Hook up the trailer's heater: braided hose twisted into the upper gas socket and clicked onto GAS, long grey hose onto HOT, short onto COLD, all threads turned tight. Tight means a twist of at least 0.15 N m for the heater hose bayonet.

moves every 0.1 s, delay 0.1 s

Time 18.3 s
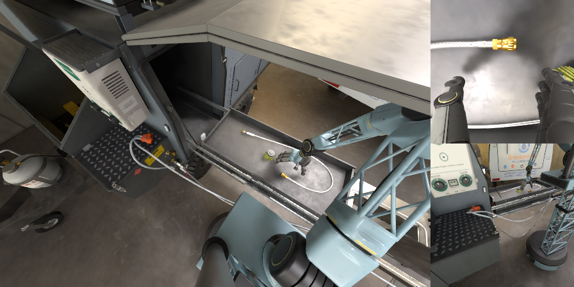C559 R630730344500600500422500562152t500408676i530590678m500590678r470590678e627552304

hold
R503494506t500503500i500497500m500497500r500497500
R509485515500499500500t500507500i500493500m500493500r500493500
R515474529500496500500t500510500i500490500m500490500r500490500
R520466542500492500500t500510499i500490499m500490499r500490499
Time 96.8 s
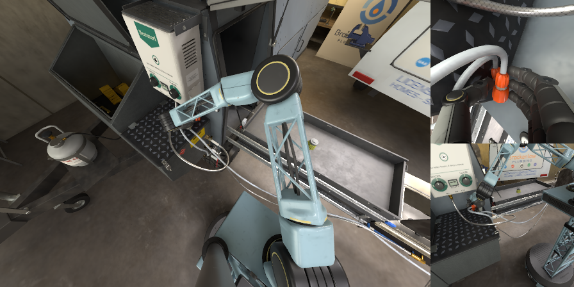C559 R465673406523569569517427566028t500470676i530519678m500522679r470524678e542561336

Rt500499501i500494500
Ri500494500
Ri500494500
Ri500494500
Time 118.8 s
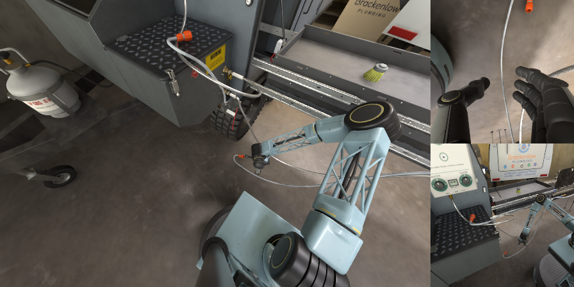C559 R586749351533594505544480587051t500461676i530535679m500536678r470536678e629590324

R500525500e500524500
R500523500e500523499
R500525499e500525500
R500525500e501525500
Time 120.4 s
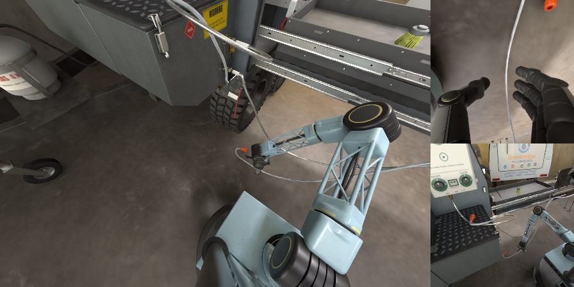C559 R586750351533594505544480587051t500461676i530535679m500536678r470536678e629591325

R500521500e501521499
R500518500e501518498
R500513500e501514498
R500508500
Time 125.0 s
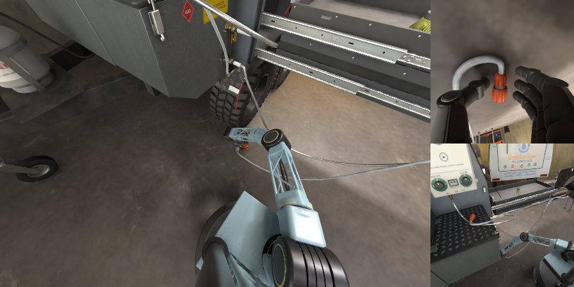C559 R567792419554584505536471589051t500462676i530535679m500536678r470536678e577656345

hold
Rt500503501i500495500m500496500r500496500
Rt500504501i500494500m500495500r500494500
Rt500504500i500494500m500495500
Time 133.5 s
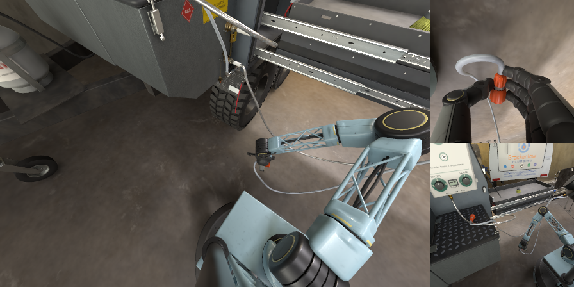C559 R586731351531595509533480592018t500473674i530507677m500514678r470517678e641586312

R500493500e501494500
R501489500e501489500
R500487500e500486500
R500482500e500483500
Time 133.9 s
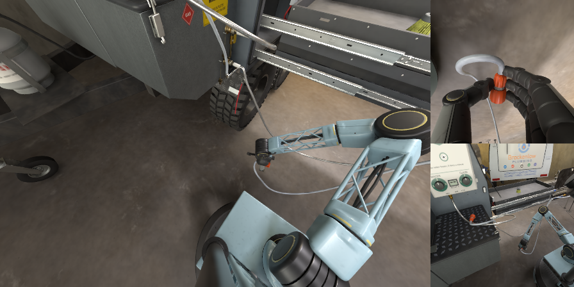C559 R586731351531595509533480592018t500473674i530507677m500514678r470517678e641587312

R500479500e500479500
R500475500e500475500
R500474500e499474500
R500471500e499471498
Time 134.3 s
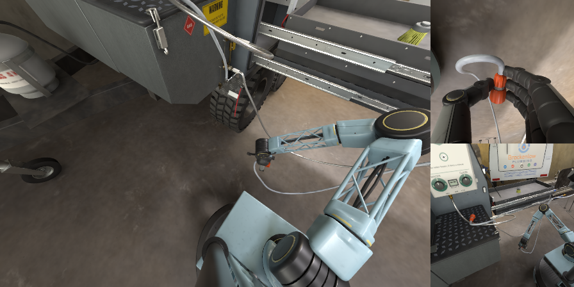C559 R586731351531595509533480592018t500473674i530507677m500514678r470517678e641586312

R500473500e499474498
R500478500e500478499
R500480500e500480500
R500481500e500481501
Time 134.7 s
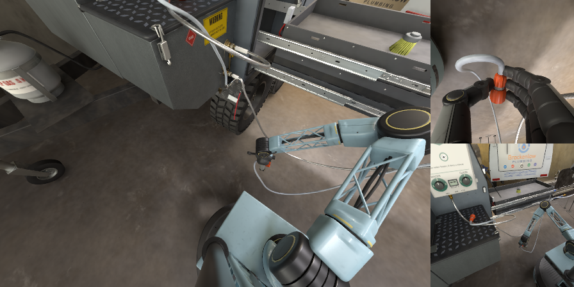C559 R586729351531595509533480592018t500473674i530507677m500514678r470517678e641584311

R499479500e500479501
R500478500e500478500
R500477500e500477500
R500477500e500477500
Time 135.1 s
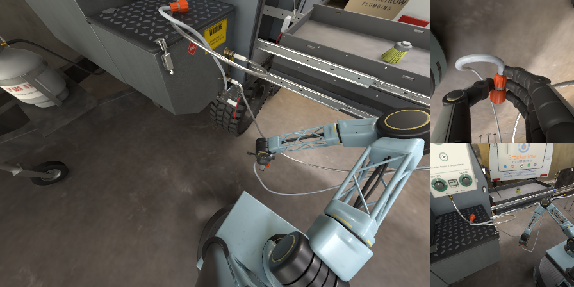C559 R586729351531595509533480592018t500473674i530507677m500514678r470517678e641585311

R500478500e500478501
R500477500e500477500
R500477500e500477500
R500476500e500476499
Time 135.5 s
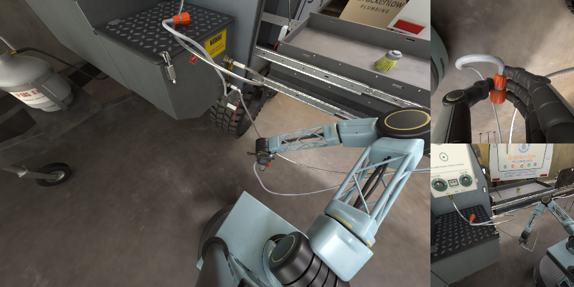C559 R586730351531595509533480592018t500473674i530507677m500514678r470517678e641585311

R500478500e500478500
R500479500e500479500
R500479500e500479500
R500479500e500478500
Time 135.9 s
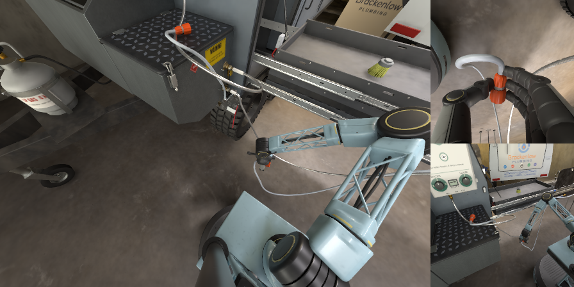C559 R586729351531595509533480592018t500473674i530507677m500514678r470517678e641585311

R500478500e500478500
R500478500e500478500
R500478500e500478500
R500479500e500478500
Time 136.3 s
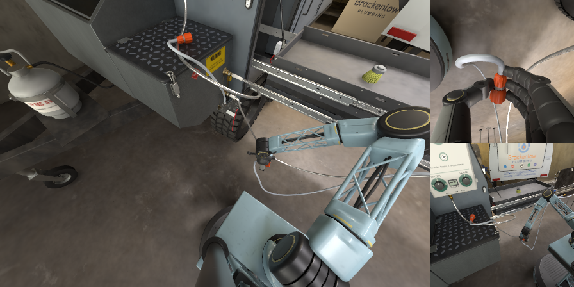C559 R586729351531595509533480592018t500473674i530507677m500514678r470517678e641585311

R500479500e500479500
R500479499e500479500
R500479499e500479500
R500479500e500479500
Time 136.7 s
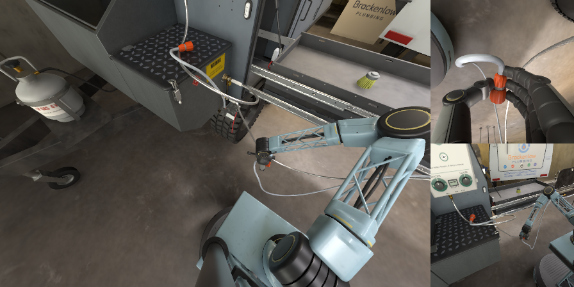C559 R586729351531595509533480592018t500473674i530507677m500514678r470517678e641584311

R500480500e500480500
R500480500e500480500
R500480500e500480500
R500480500e500481501
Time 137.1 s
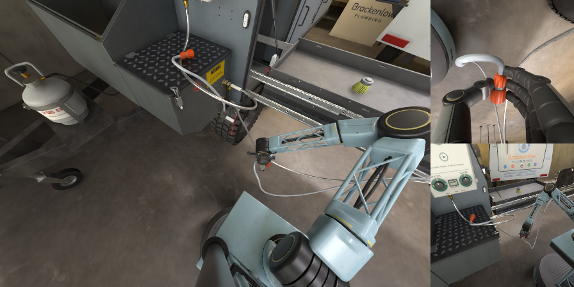C559 R586729351531595509533480592018t500473674i530507677m500514678r470517678e641585311

R500478500e500478501
R500475500e500475500
R500475500e499475500
R500477500e500477500
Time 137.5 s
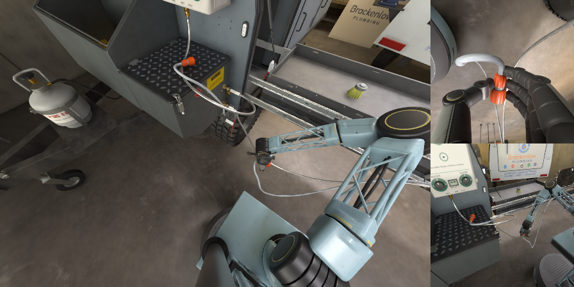C559 R586730351531595509533480592018t500473674i530507677m500514678r470517678e641585311

R500478500e500478500
R500478500e500478500
R500478499e500478500
R500479500e500479501
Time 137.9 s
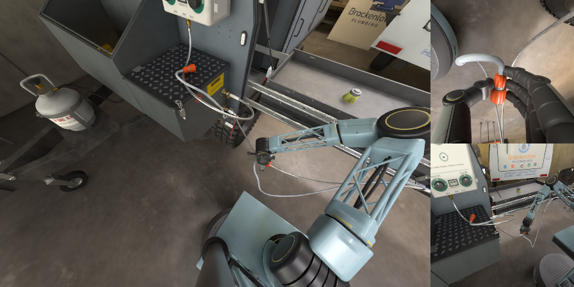C559 R586729351531595509533480592018t500473674i530507677m500514678r470517678e641585311

R500480500e500480501
R500483500e500483502
R500487500e500487501
R500491500e500491501
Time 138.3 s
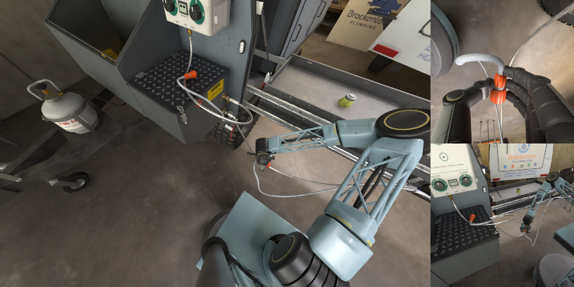C559 R586730351531595509533480592018t500473674i530507677m500514678r470517678e641586312

R500495499
hold
hold
hold
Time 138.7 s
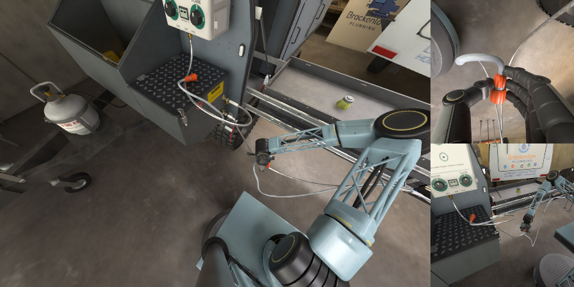C559 R586731351531595509533480592018t500473674i530507677m500514678r470517678e641586312

hold
R500497500e500497500
R500493500e500493500
R500488500e500488500
R500483500e500483500
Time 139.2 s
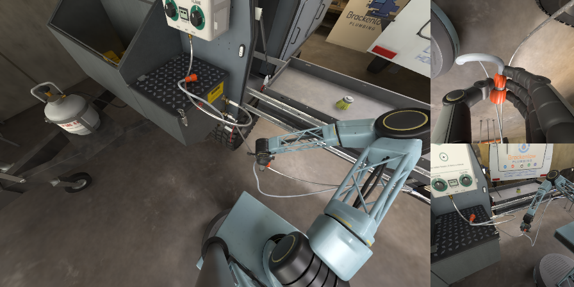C559 R586731351531595509533480592018t500473674i530507677m500514678r470517678e641587312

R500478500e500478500
R500474500e500474500
R500470500e499471499
R500471500e499471499
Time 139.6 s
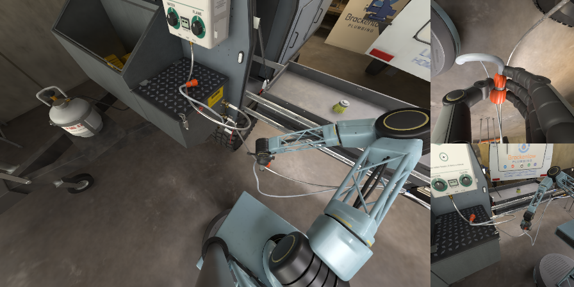C559 R586730351531595509533480592018t500473674i530507677m500514678r470517678e641587312

R500474500e500474499
R500477500e500477500
R500477500e500477500
R500476500e499476500
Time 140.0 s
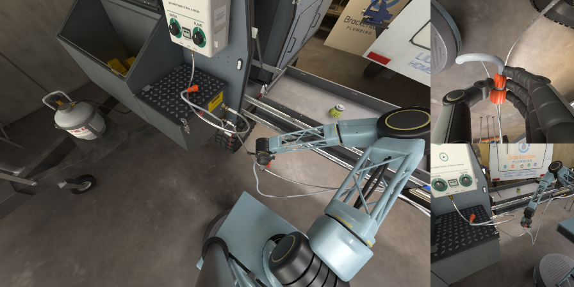C559 R586729351531595509533480592018t500473674i530507677m500514678r470517678e641586311

R499477500e500477500
R499479500e500479500
R500481500e500481501
R500480500e500479500
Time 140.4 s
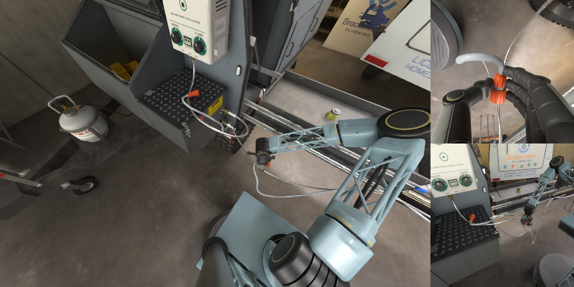C559 R586729351531595509533480592018t500473674i530507677m500514678r470517678e641585311

R500480500e500480500
R500480499e500480500
R500479499e500479500
R500478500e500478500
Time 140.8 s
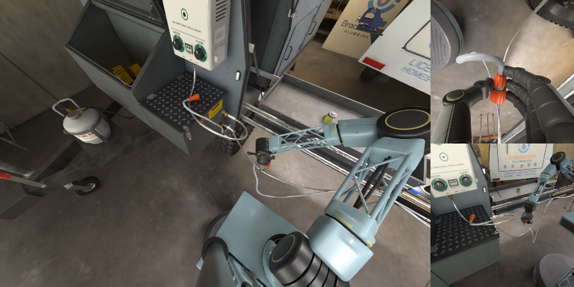C559 R586729351531595509533480592018t500473674i530507677m500514678r470517678e641585311

R500478500e500478500
R500479500e500478500
R500479500e500479500
R500480500e500480500
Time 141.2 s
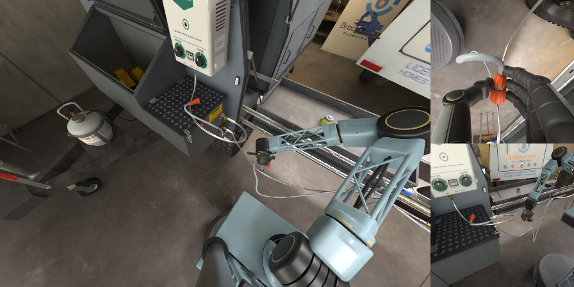C559 R586729351531595509533480592018t500473674i530507677m500514678r470517678e641586311

R500479500e500479500
R500479500e500479500
R500479500e500479500
R500481500e500481500
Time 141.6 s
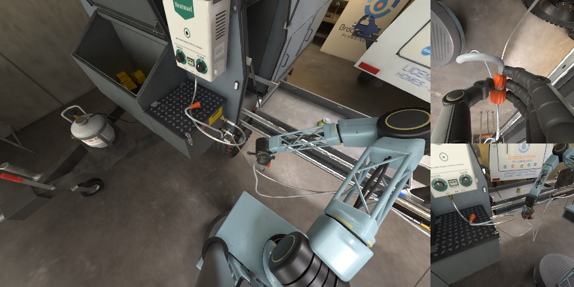C559 R586729351531595509533480592018t500473674i530507677m500514678r470517678e641586311

R500484500e500483501
R500488500e501488502
R500493499e501493502
hold
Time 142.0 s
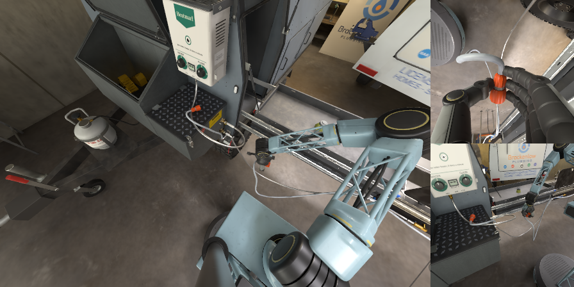C559 R586731351531595509533480592018t500473674i530507677m500514678r470517678e641587312

hold
R500499500
hold
hold
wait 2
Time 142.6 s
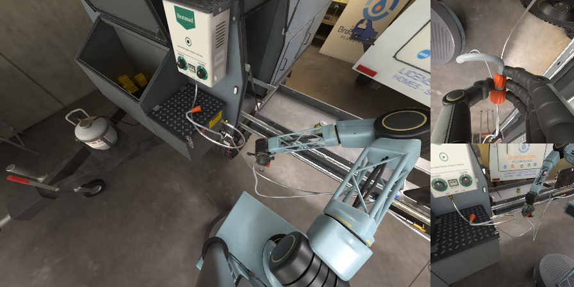C559 R586731351531595509533480592018t500473674i530507677m500514678r470517678e641587312

R501489502499495499500
R502477505498489497500
R503465507498483495500e489463493
R503460508497480494500e487460491
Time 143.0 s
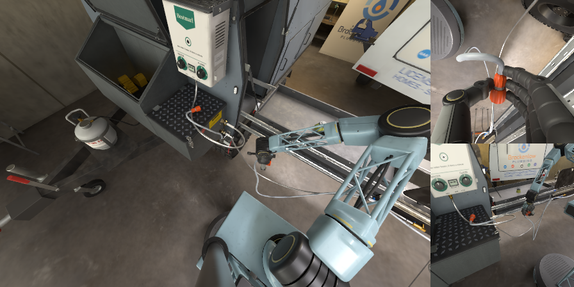C559 R586724352533594512520480596018t500473674i530507677m500514678r470517678e639578311

R505457509497479493500e488457487
R505456509497479493500e487457485
R504456509497479493500e487458483
R504457510497479493500
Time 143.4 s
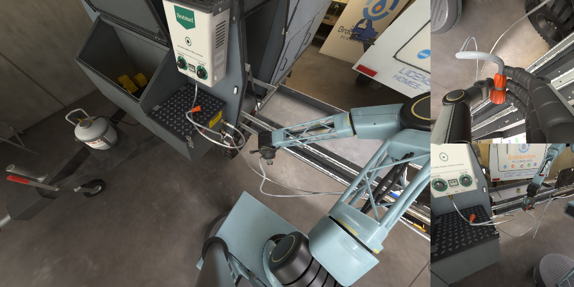C559 R588709356537591518493483598018t500473674i530507677m500514678r470517678e635566306

R502459512498479493500
R500461514500479492500
R498464516501480492500e486470485
R496467518502480492500e488475486
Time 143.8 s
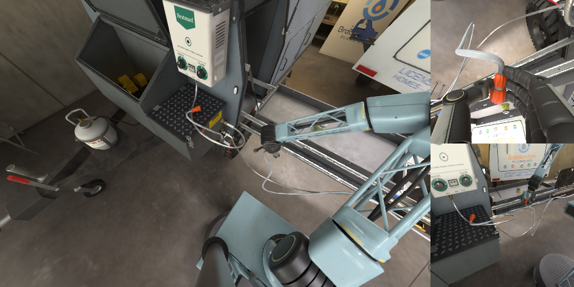C559 R589693361539588528464487592018t500473674i530507677m500514678r470517678e629550299

R494470521504480492500e488480489
R491472523505480491500e487482492
R488475525507480491500
R487478527508480492500
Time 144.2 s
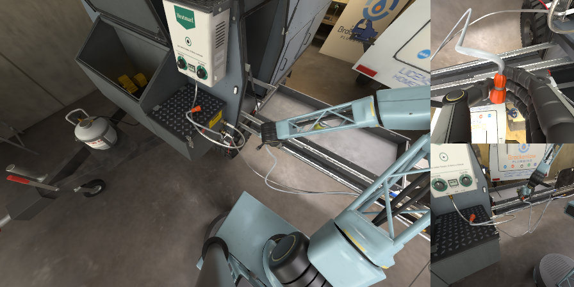C559 R585679371538580546435488575018t500473674i530507677m500514678r470517678e623539294

R487480528509481492500
R486480529509481492500e495497502
R485481529509481491500e498500502
R485481529509481492500e500501501
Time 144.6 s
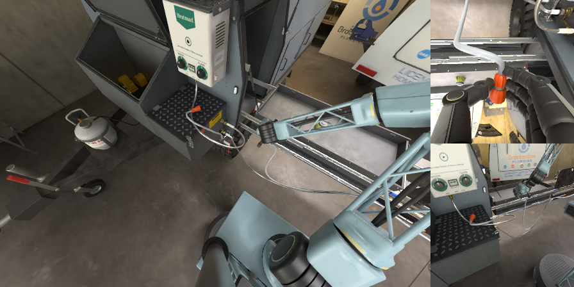C559 R580671384532570564417489554018t500473674i530507677m500514678r470517678e621538294

R483482529510481492500e501503502
R480481531510481492500e502505504
R474484533510481493500e502510509
R470485535510482494500e501512513
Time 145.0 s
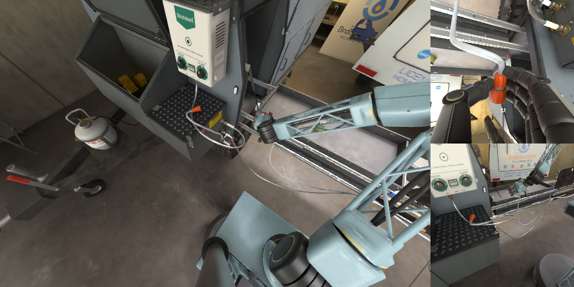C559 R573664395523560577406493533018t500473674i530507677m500514678r470517678e621538295

R466489533510484495500e498516519
R465491532509487495500e496518522
R462495529508489497500e494521525
R461496528508491498500e492521526
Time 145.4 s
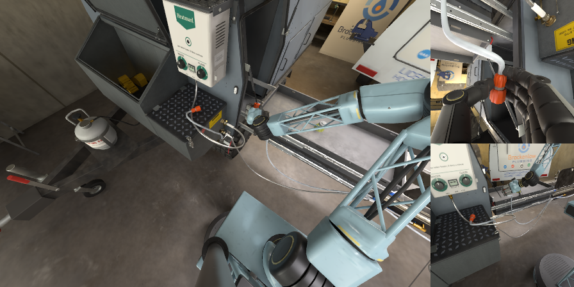C559 R558660410509548588401497511018t500473674i530507677m500514678r470517678e620545304

R460498526508492498500e490522527
R459498526507492498500e487522527
R459498526507493499500e485521527
R459498525507493499500e483521527
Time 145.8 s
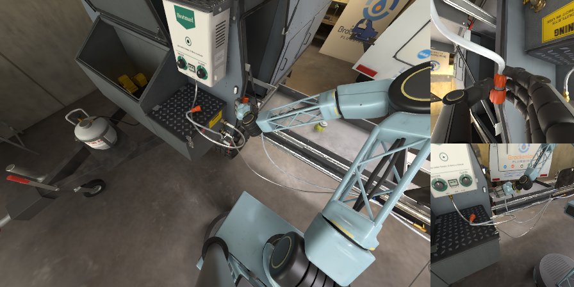C559 R544659420501540592400499502018t500473674i530507677m500514678r470517678e616552312

R458499524507494499500e481521526
R458499524506495498500e478520525
R460499522506496498500e477519523
R463498519506496498500e477516521
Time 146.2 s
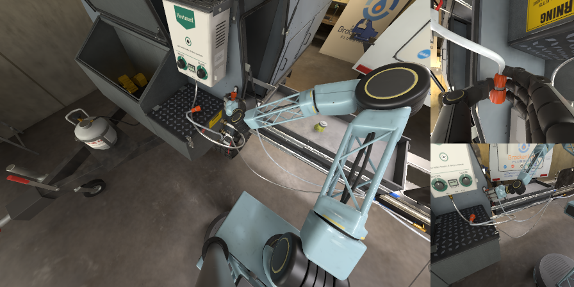C559 R525658431494531595400501494018t500473674i530507677m500514678r470517678e606561325

R465499517505497498500e476516520
R465498517505498498500e475515519
R464499516504498498500e473515518
R464499516505499498500e471514517
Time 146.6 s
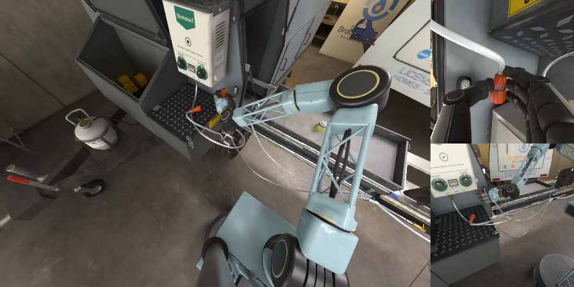C559 R511658439492525596400504491018t500473674i530507677m500514678r470517678e597568332

R464498515505499498500e470514516
R464499515504500498500e468516516
R464499515504500498500e468514514
R464499515504500498500e467515514
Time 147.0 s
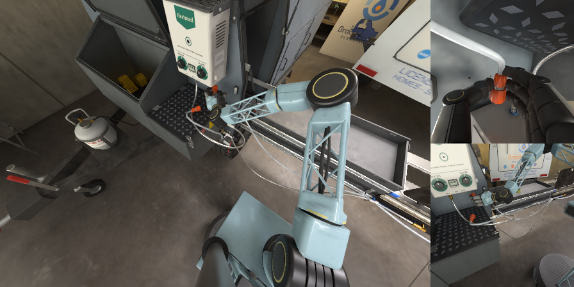C559 R498657444493520598401506491018t500473674i530507677m500514678r470517678e588572337

R464499514505500498500e466516513
R465498514504500498500e468515511
R469500512503499498500e472514509
R476498510503499498500e478510506
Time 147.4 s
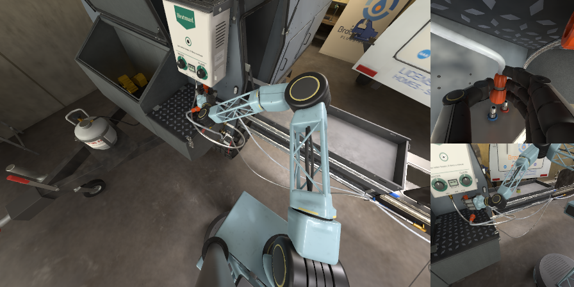C559 R484657451494515599401509492018t500473674i530507677m500514678r470517678e575578343

R487499505
R495499501501500499500
hold
hold
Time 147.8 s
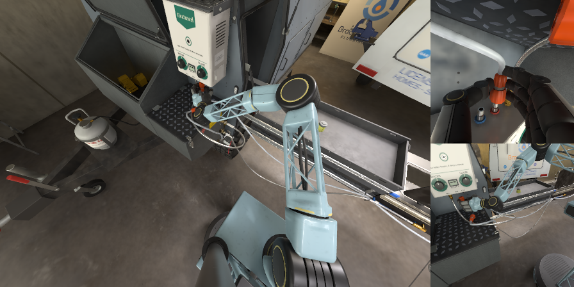C559 R479657453494513599401511492018t500473674i530507677m500514678r470517678e568581345

hold
hold
hold
hold
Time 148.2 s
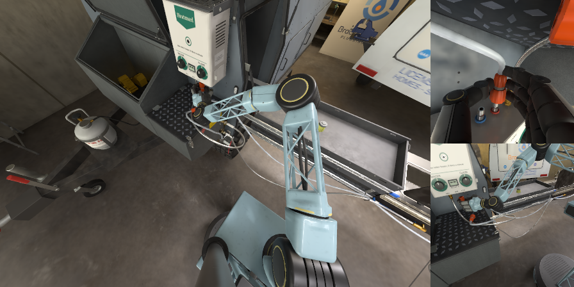C559 R479657453494513599401511492018t500473674i530507677m500514678r470517678e568581344

hold
R499497508503505499500
R497493515506510500500
R495490516508510500500
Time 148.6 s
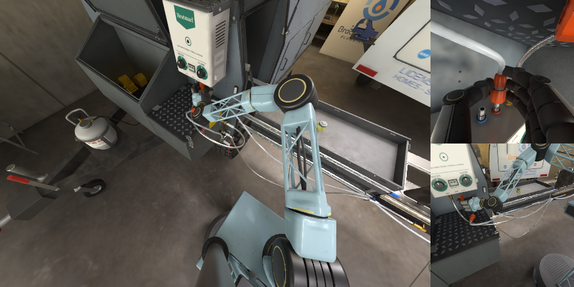C559 R479656455498511599401511497018t500473674i530507677m500514678r470517678e567581345

R497486511508508500500
R501483505506504499500
R500484501e498498500
R500490500
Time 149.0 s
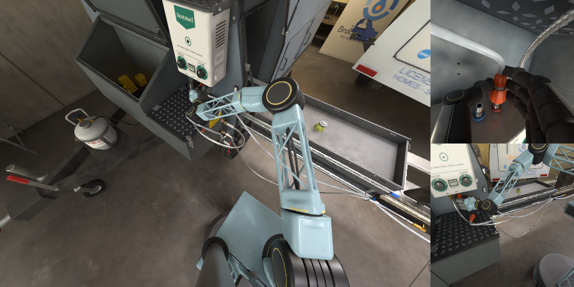C559 R478651459507502600401511507018t500473674i530507677m500514678r470517678e558585346

hold
hold
hold
hold
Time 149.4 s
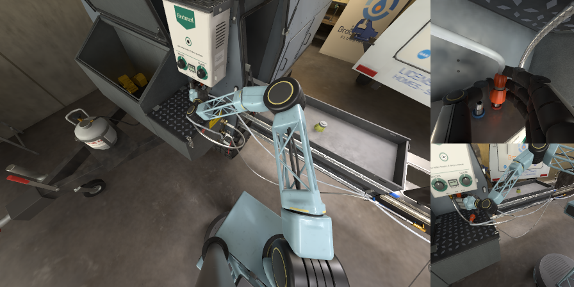C559 R479650459507502600401511507018t500473674i530507677m500514678r470517678e560584346

hold
R500491499
R500486499
R500481500
